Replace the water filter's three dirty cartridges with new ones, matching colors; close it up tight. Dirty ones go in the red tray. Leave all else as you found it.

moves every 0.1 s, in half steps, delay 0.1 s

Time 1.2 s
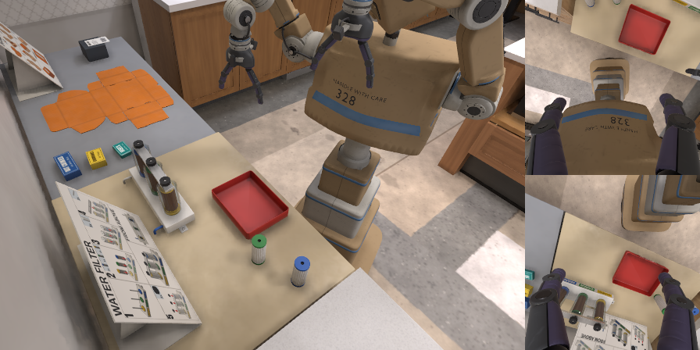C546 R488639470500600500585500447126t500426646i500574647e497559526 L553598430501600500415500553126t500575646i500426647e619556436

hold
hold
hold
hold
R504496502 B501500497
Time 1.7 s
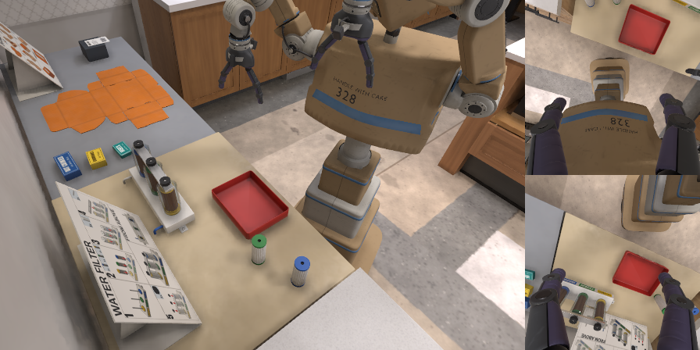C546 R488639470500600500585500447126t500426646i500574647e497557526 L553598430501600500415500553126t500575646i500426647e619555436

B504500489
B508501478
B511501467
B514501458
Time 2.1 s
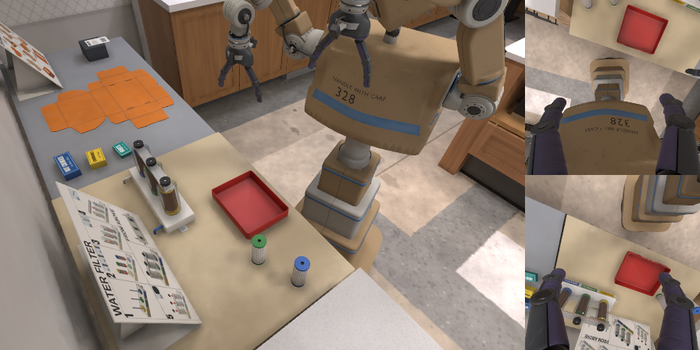C546 R487639473500600500583500444126t500426646i500574647e498557528 L550598431501600500417500556126t500575646i500426647e616555433

B518501449
B521501441
B523501435
B524501429
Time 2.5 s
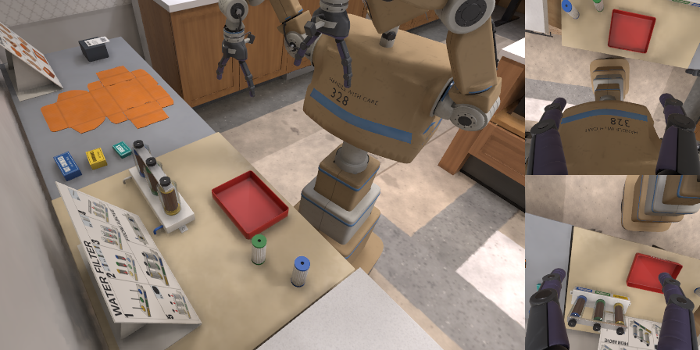C546 R482639485500600500572500431126t500426646i500574647e503557539 L537598432501600500428500569126t500575646i500426647e600555423

B526501425
B528501421
B527500422
B527500421
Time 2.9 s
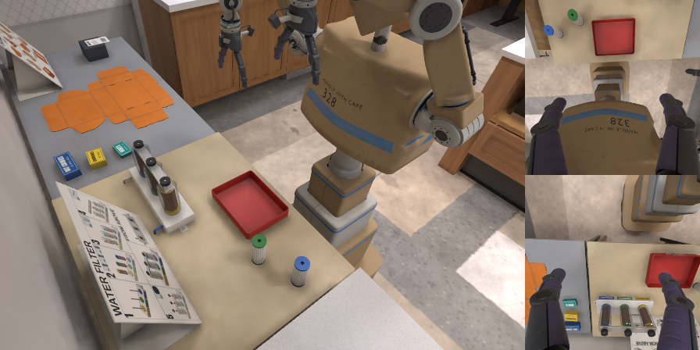C546 R479639502500600500554500416126t500426646i500574647e513557550 L521598438501600500446501584126t500575646i500426647e580555414

B527501422
B526501425
B525501428
B522501436
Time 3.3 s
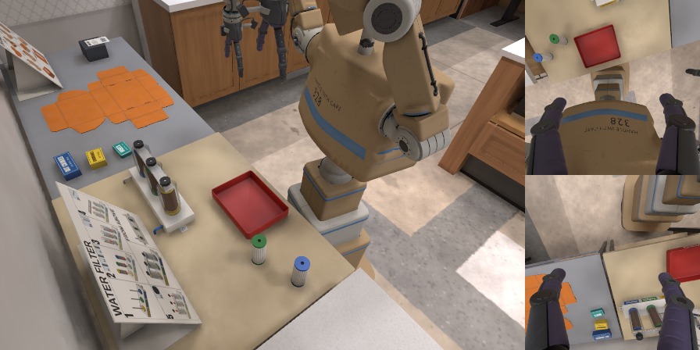C546 R480639517500600500536500407126t500426646i500574647e521557557 L508598447501600500464501593126t500575646i500426647e564555411

B521501441
B518501449
B514501459
B511500469
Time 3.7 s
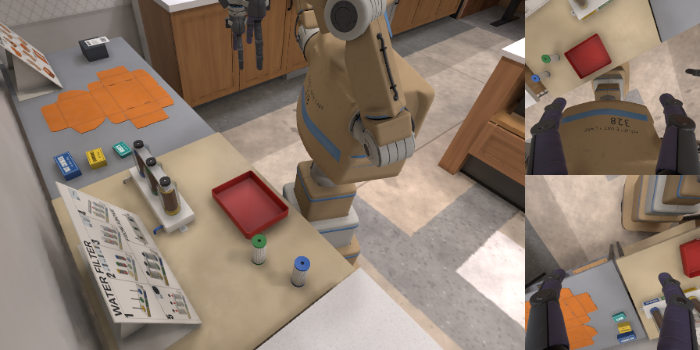C546 R484639531500600500517500401126t500426646i500574647e533557563 L497598457501600500483501599126t500575646i500426647e544555411

B508500479
B503500489
hold
hold
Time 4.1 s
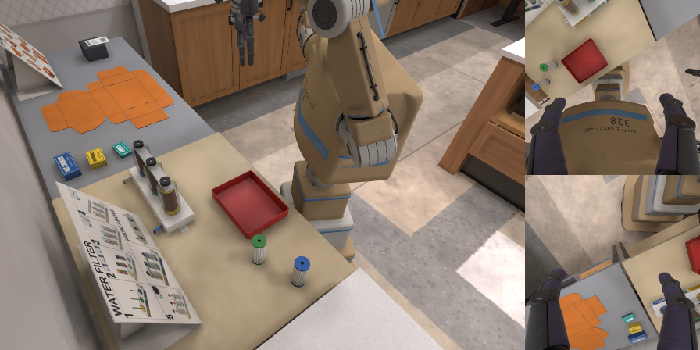C546 R485639536500600500511500401126t500426646i500574647e535557564 L494598460501600500488501599126t500575646i500426647e540555412

hold
hold
hold
hold
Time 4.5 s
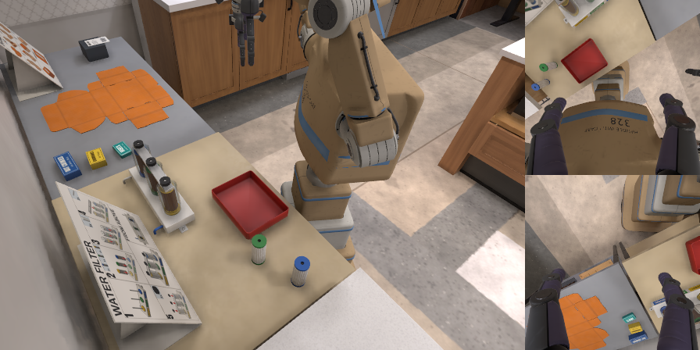C546 R486639535500600500512500401126t500426646i500574647e535557564 L494598460500600500488500599126t500575646i500426647e540555412

hold
L501504483500492500500t500493500i500507500
L499512467502482499500t500488500i500512500
L498518452503474497500t500489500i500511500
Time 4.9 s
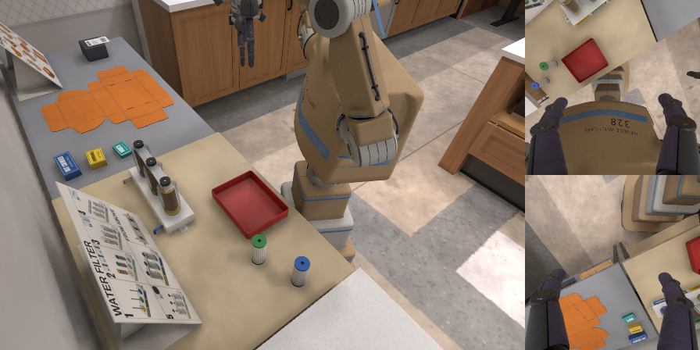C546 R486639536500600500512500401126t500426646i500574647e535557564 L494600457501600500482500598118t500568646i500433647e541554410

L497522440502466496500t500491500i500511500
L494526434502462496500t500493500i500511500
L494528434500462497500t500495500i500511500
L496526436500464497500t500495500i500511500
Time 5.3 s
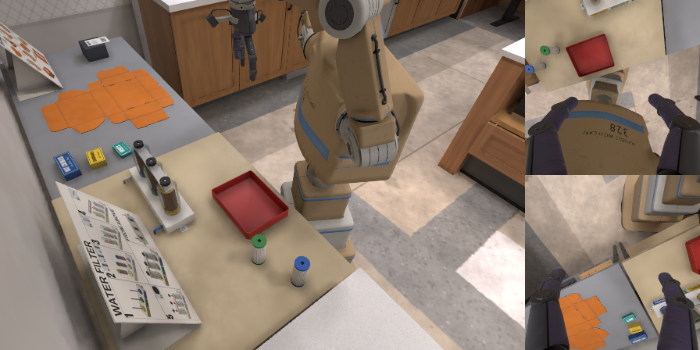C546 R486639535501600500512500401126t500426646i500574647e535557564 L492606444504600502456500590094t500557646i500447647e544550401

L494526434503462497500t500494500i500511500
L494526434503462497500t500493500i500511500
L496526433502462499500t500492500i500511500
L496526436502464499500t500492500i500505500e500498463
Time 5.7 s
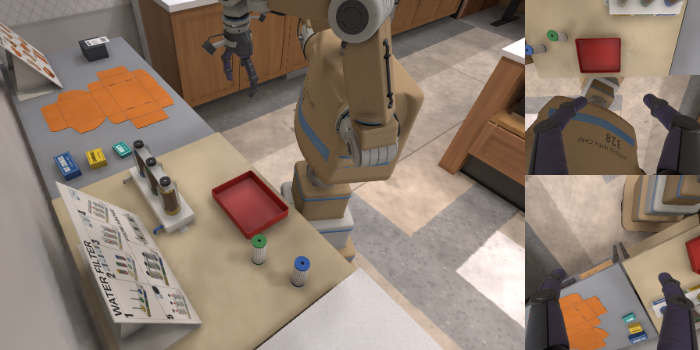C546 R486639535500600500512500401126t500426646i500574647e535557564 L490611432505600506435499576076t500550646i500458647e546548395

L494526437503464497500t500492500i500505500e491502458
L494526434502464496500t500492500e488502455
L496526436502464499500t500492500i500503500e490504454
L496526436502464499500t500493499i500516497e489508449
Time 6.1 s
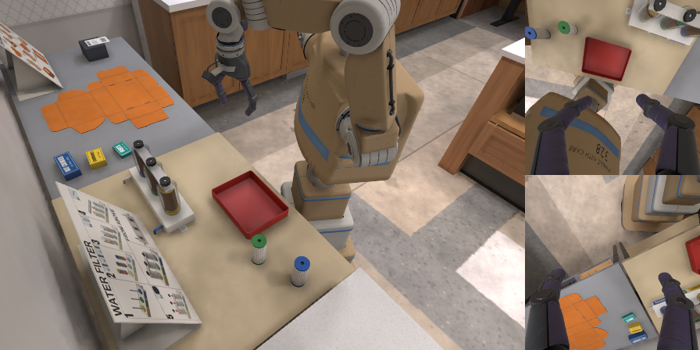C546 R486639535500600500512500401126t500426646i500574647e535557564 L488619416505599510415499552058t500539646i500464647e545548381

L496526436502462499500t500497500i500501500e485512448
L496526436502462499500t500499500i500498500e485516445
L496526436502464499500e485520442
L496526436502464499500e484524440
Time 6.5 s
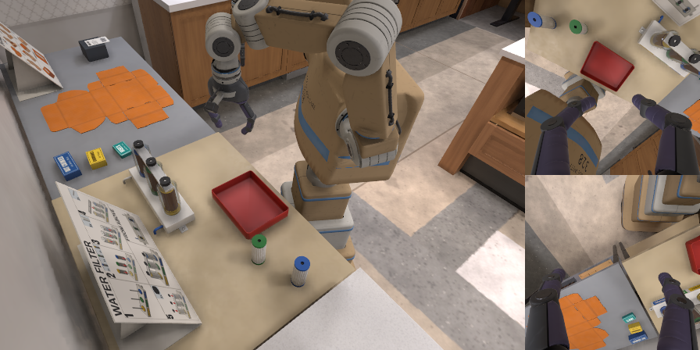C546 R486639535500600500512500401126t500426646i500574647e535557564 L486624404503599513404499529052t500536646i500467647e543551372

L494528434503462500500e487528438
L496528436503462500500e488532439
L496528436503462500500e488536439
L494526437503464500500e489538441
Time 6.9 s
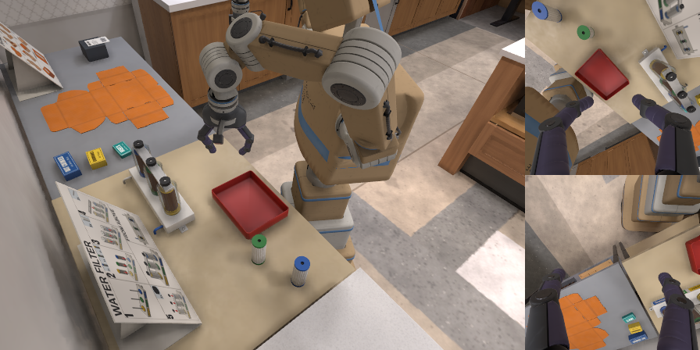C546 R486639535500600500512500401126t500426646i500574647e535557564 L484630390500599517400500501054t500536646i500466646e540557357

L495526439503464500500e492542444
L497526437503462500500e495544444
L497526437501462502500e501540452
L494526437501464502500
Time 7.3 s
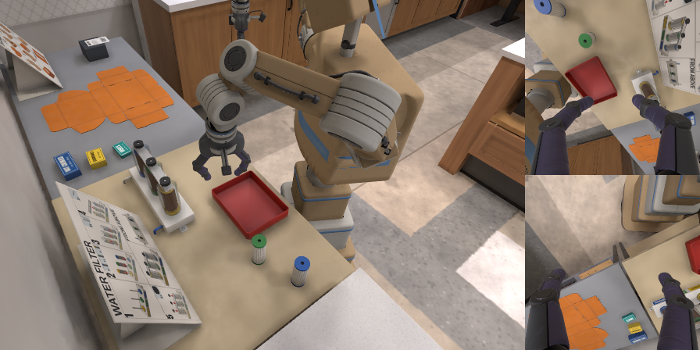C546 R486639535500600500512500401126t500426646i500574647e535557564 L482637377495598519404500473054t500536646i500466646e539566343

L495526439501464502500
L495526439503462503500
L494528437503462503500
L495526439503462503500
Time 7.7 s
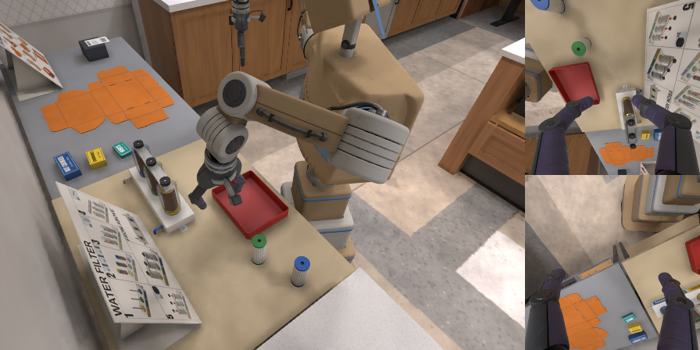C546 R486639535500600500512500401126t500426646i500574647e535557564 L480643363488597519415500447054t500536646i500465646e542574335

L495526439503462503500
L495526439503462503500
L495526439501462504500
L497526440500464503500
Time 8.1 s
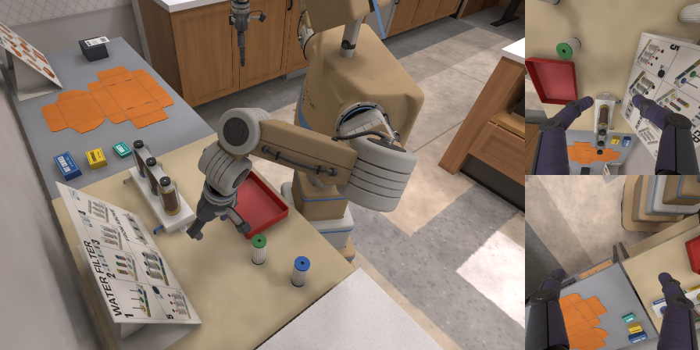C546 R486639535500600500512500401126t500426646i500574647e535557564 L478650349481597517434500425054t500536646i500465646e545581328

L495526439500464503500
L494526437501462504500
L494526440501462504500
L495526441500462506500
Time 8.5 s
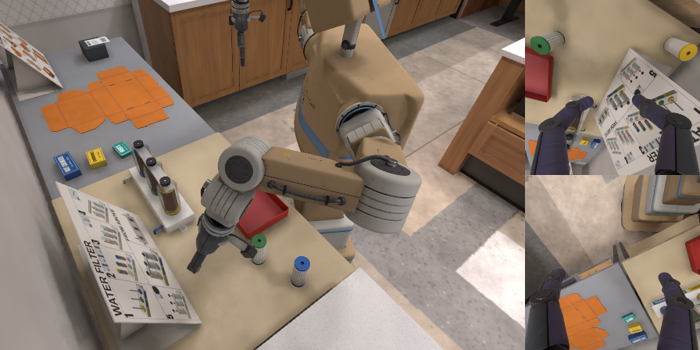C546 R486639535500600500512500401126t500426646i500574647e535557564 L476657333474596511460500408054t500536646i500465646e548588323

L495526441500462506500e506532485
L495526439498462504500e501534486
L495526439498462504500
L495526441500462506500
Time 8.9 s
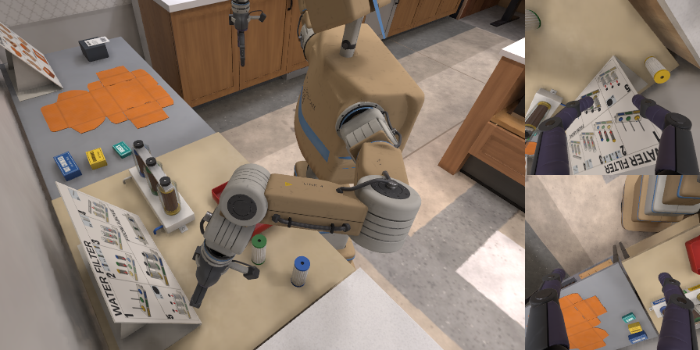C546 R486639535500600500512500401126t500426646i500574647e535557564 L474663319469595503488500401054t500536646i500465646e549595320

L495524444500464506500
L495518454500470503500e492520496
L497512469500480503500
L500506484498490501500
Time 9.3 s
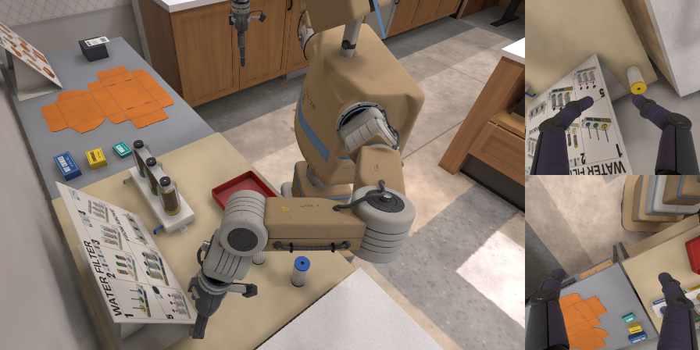C546 R486639535500600500512500401126t500426646i500574647e535557564 L472668310467594497509500400054t500536646i500465646e549598319

L500498497498496501500
hold
L503496503
hold
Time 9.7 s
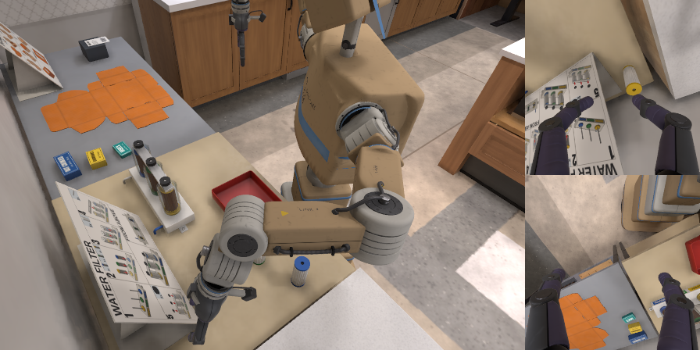C546 R486639535500600500512500401126t500426646i500574647e535557564 L472668308466594496512500401054t500536646i500465646e549599319

hold
L503494503
L504492505
hold
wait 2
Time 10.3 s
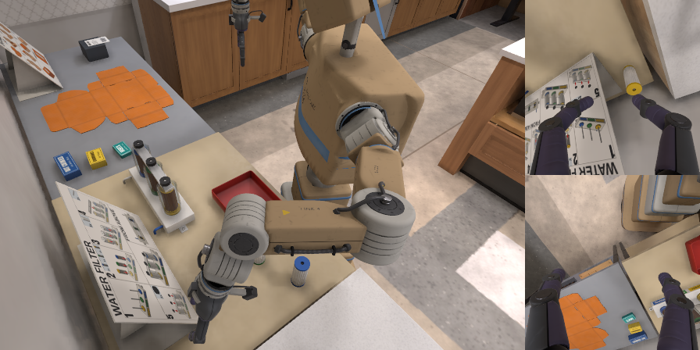C546 R486639535500600500512500401126t500426646i500574647e535557564 L472668308466594496512500401054t500536646i500465646e549599318

L496504495
L487514485
L477530470e464516507
L465542456e449526511
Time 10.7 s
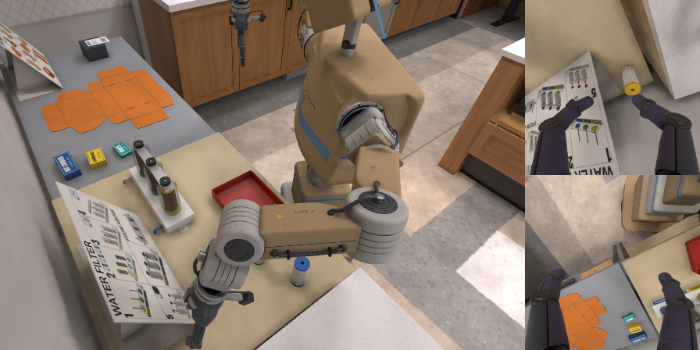C546 R486639535500600500512500401126t500426646i500574647e535557564 L469672305467594496512500401054t500536646i500465646e545601319

L459550448e435530519
L460548450e425536526
L469540460e435530529
L481528474e454526520
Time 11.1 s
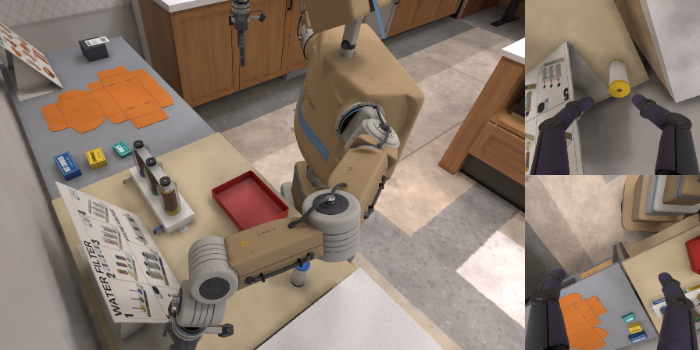C546 R486639535500600500512500401126t500426646i500574647e535557564 L461682295467594497512501401054t500536646i500465646e533606323

L491516486e473518515
L498512494
hold
hold
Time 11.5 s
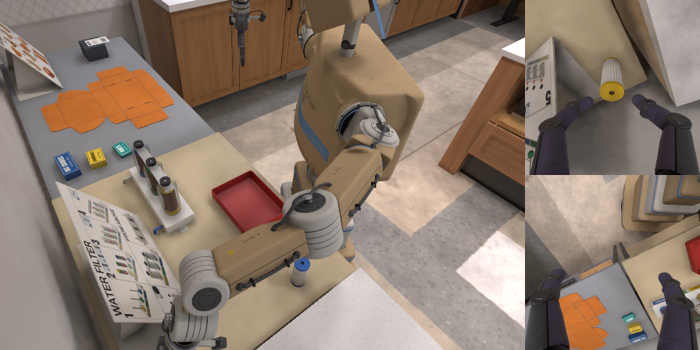C546 R486639535500600500512500401126t500426646i500574647e535557564 L459686292467594496512500401054t500536646i500465646e527610326

L503496503
hold
L503498503
L500510503
L497526503
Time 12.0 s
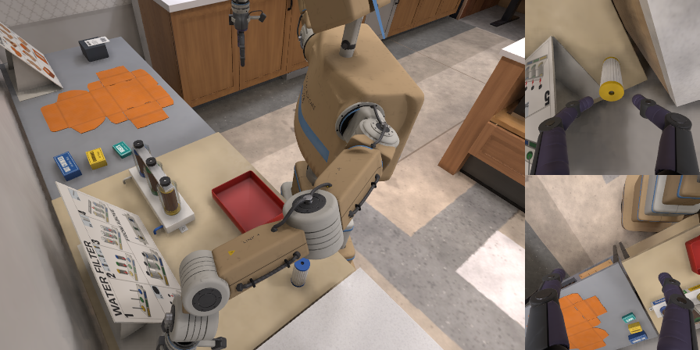C546 R486639535500600500512500401126t500426646i500574647e535557564 L459687292466594496512500401054t500536646i500465646e527610326

L493538504
L493546504t500494500i500506500
L493538504t500488500i500512500
L497524503t500488500i500512500
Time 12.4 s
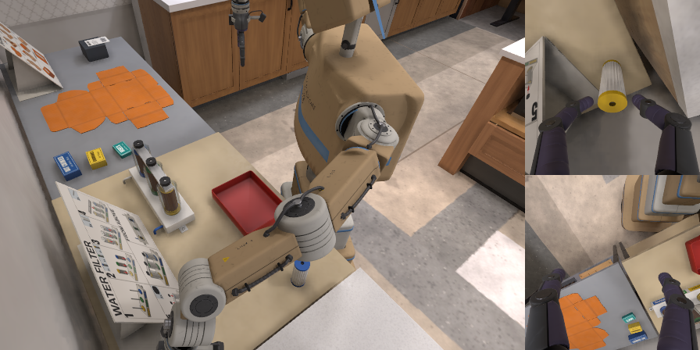C546 R486639535500600500512500401126t500426646i500574647e535557564 L457695292467594496512500401051t500534646i500466647e524615328

L500510503t500494498i500509498
Lt500488496i500518494
Lt500481492i500529488
Lt500479492i500530488
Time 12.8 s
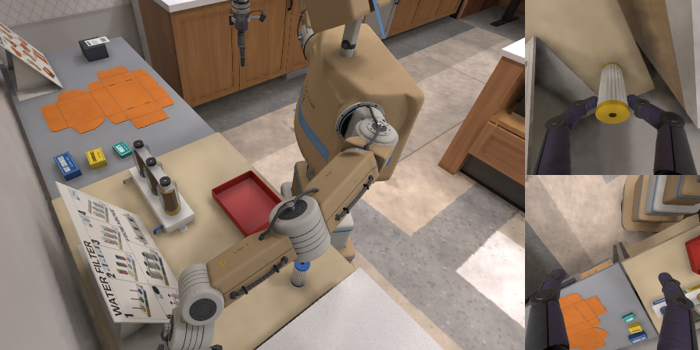C546 R486639535500600500512500401126t500426646i500574647e535557564 L456699292466594496512500401035t500526646i500474646e523618329

L503496503t500478492i500531488
L503488503
L503478503
L504464502
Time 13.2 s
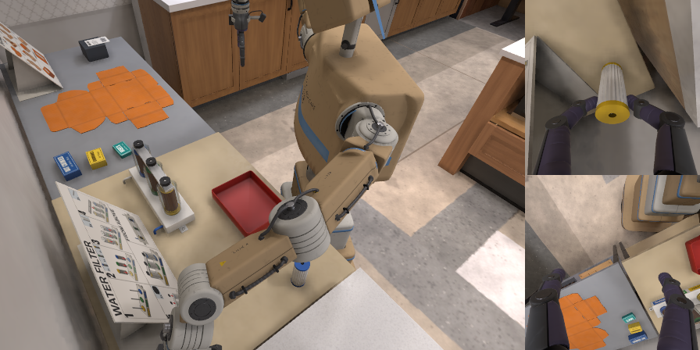C546 R486639535500600500512500401126t500426646i500574647e535557564 L456697292466594496512500401034t500525645i500475646e523617329

L503452503
L504456505
L504470505
L503484503
